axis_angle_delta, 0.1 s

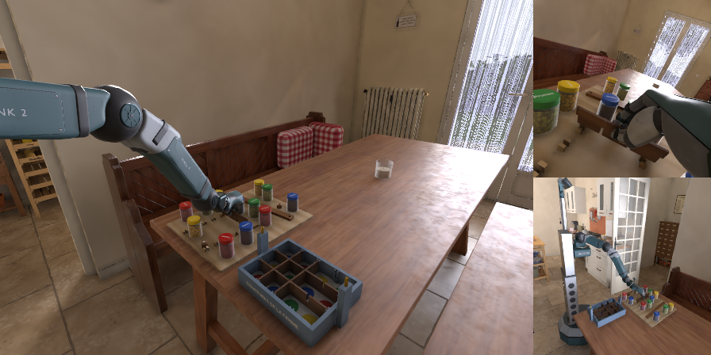R 464 -629 804, 44 -18 -88, 13 -96 26, 0, tips 16 39 124, 24 54 125, 7 54 125. Base. Camera -320 -230 1303, 75 -54 -39, -59 -81 -2

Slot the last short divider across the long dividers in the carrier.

position: -2.6 -1.0 2.8; rotation: 0.51 -0.04 -0.86 3.5; gripper: 0.0; thumb: 0.1 1.1 -0.4; index: -0.2 -0.7 -0.3; middle: -0.1 -0.4 -0.2
base: 0.0 0.0 0.0
